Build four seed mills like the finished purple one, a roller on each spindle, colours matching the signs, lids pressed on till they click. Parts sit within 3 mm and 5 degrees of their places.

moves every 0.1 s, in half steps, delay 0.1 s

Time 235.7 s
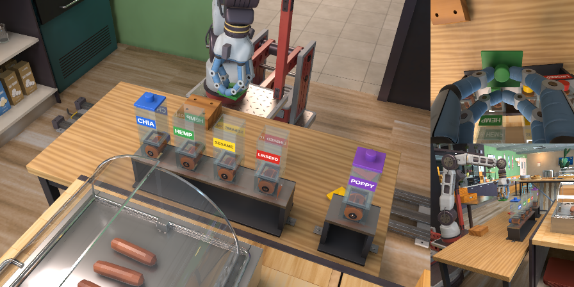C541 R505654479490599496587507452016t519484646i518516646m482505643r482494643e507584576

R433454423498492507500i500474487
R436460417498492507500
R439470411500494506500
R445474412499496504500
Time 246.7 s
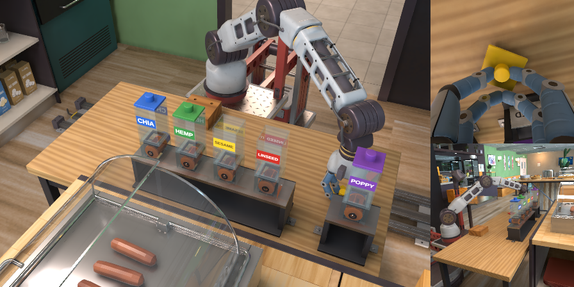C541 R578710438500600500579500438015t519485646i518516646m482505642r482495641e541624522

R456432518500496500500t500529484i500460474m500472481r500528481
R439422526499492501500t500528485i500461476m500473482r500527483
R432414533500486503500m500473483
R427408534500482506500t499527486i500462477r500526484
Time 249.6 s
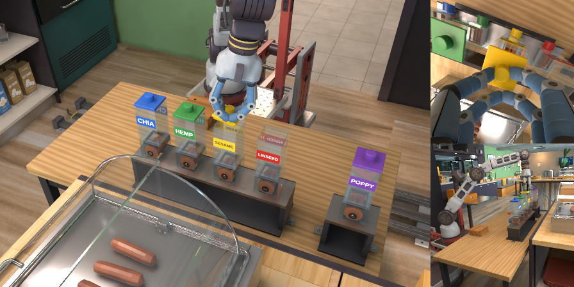C541 R505642436484599494599515493015t518485646i518516646m482505642r482495642e510607530

R501520501
R503514503
R507506504
R508502503499500499500
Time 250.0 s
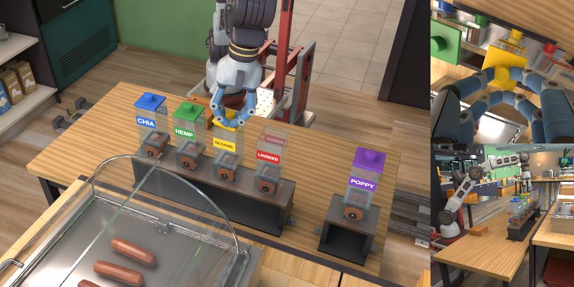C541 R506646436484599494599515494015t518485646i518516646m482505642r482495642e510605532

R508500503501500496500
R504502501503500492500
R499506499506500486500
R493506498506500480500
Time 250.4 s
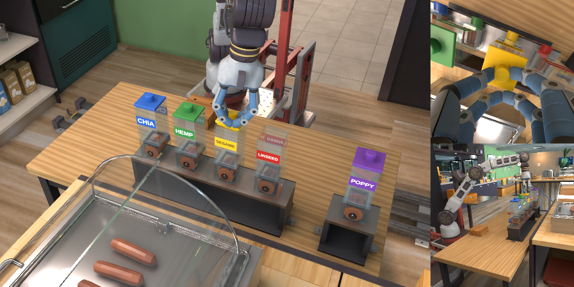C541 R507646437488599495599512495015t518485646i518516646m482505642r482495642e510605532

R492508497507500479500
R492508497506500483500
R493508496
R492504497
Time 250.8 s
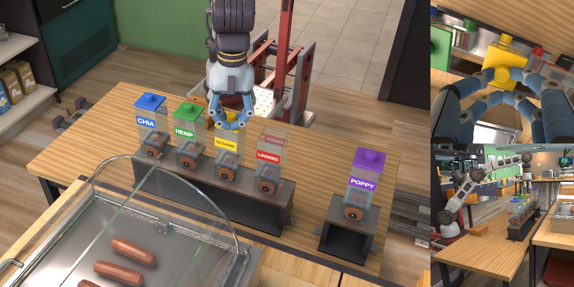C541 R506648436501600500600499495015t518485646i518516646m482505642r482495642e506608529

Ri499465480
Ri499465480
Ri499465480
Ri499465480
R500504500i499465480
R500510500i499465480
R500516500i499465480
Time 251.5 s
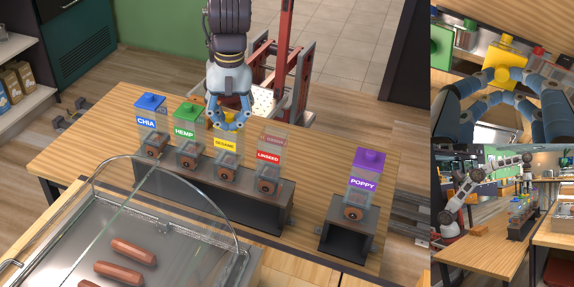C541 R505648436501600500600499495015t518485646i518516646m482505642r482495642e505609528

R499524499i498465480
R499530499i498464480
R500536497t500525487m500476485r500524485
R500540497t500526487i500462479m500475484r500525484
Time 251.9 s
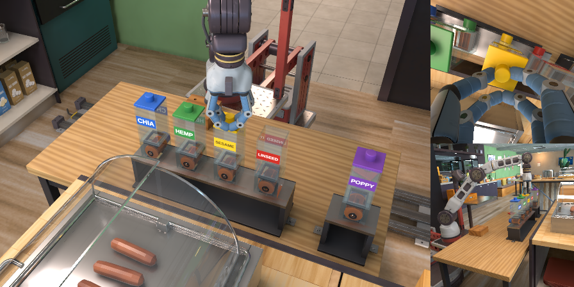C541 R505648436501600500600499495015t518486645i518516645m482505642r482495642e505608529

Rt500526486i500461478m500474483r500526483
Rt500528485i500459476m500472481r500528481
Ri500459475m500471480
Rt500528485i500458475r500529480
Rm500470479
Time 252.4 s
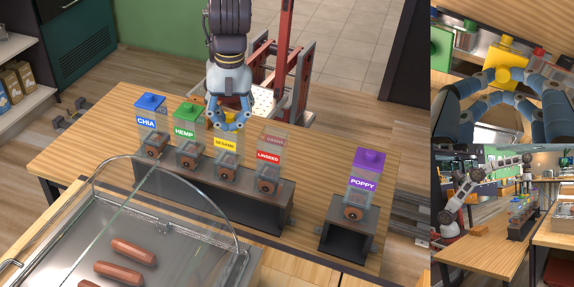C541 R505648437501600500600499495015t518486644i518517645m482505642r482495642e505609528

Rr500530479
hold
hold
hold
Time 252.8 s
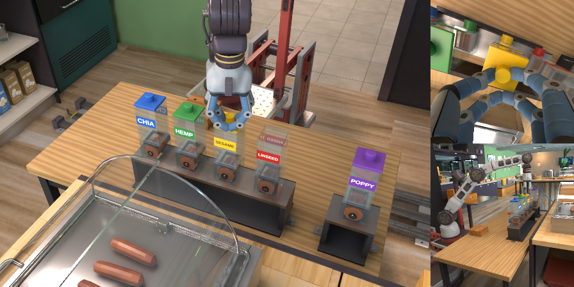C541 R505648437501600500600499495015t518486644i518517645m482504642r482495642e505609528

hold
hold
hold
hold
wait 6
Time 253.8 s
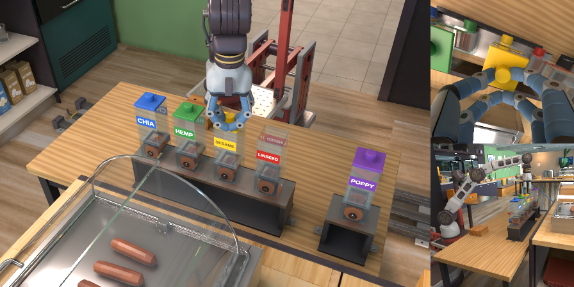C541 R505648437501600500600499495015t518486644i518517645m482504642r482495642e505609528

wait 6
R500518497
R500500497t500522489i500466483m500477485r500523485
R500496497t500508497i500487496m500491496r500509496
Rt500500499i500499500m500500501r500500501
